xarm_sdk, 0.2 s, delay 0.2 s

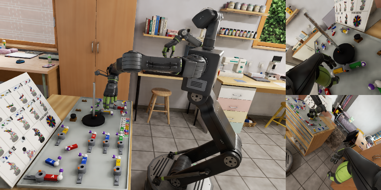R 361 -329 309, 0 0 -100, 70 71 0, 32, tips 15 23 124, 24 70 126, 6 70 125, -10 40 66, -21 39 60. L 458 360 69, -1 0 -100, 44 -90 0, 31, tips 15 -24 125, 24 -70 126, 6 -70 125, -10 -40 66, -21 -39 59. Base. Camera -123 1149 547, 39 -84 -37, -88 -45 11
right.set_servo_cartesian([361.2, -329.4, 309.0, 180.0, -0.3, 135.2])
right.set_gripper_position(280)
right.move_thumb(14.7, 23.4, 124.1)
right.move_index(23.9, 69.9, 125.6)
right.move_middle(6.1, 70.1, 124.9)
right.move_ring(-9.5, 40.2, 65.8)
right.move_little(-21.4, 39.1, 59.6)
left.set_servo_cartesian([457.7, 359.9, 68.5, -179.8, 0.4, 25.9])
left.set_gripper_position(274)
left.move_thumb(14.7, -23.8, 124.8)
left.move_index(23.6, -69.9, 125.7)
left.move_middle(6.4, -69.7, 125.2)
left.move_ring(-9.8, -40.0, 65.7)
left.move_little(-21.2, -39.4, 59.2)
base.move(0.0, 0.0, 0.0)

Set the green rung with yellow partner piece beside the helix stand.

right.set_servo_cartesian([361.3, -329.5, 309.0, 180.0, -0.3, 135.2])
right.set_gripper_position(283)
right.move_thumb(14.6, 23.4, 124.1)
right.move_index(23.9, 70.7, 125.7)
right.move_ring(-9.6, 40.3, 65.4)
right.move_little(-21.1, 39.3, 59.2)
left.set_servo_cartesian([456.8, 360.6, 65.9, -179.8, 0.3, 25.9])
left.move_thumb(14.8, -23.9, 124.8)
left.move_index(24.2, -69.6, 125.4)
left.move_middle(6.4, -70.5, 125.3)
left.move_ring(-9.9, -39.9, 65.7)
left.move_little(-21.7, -39.4, 58.4)
base.move(-0.1, 0.0, 0.0)
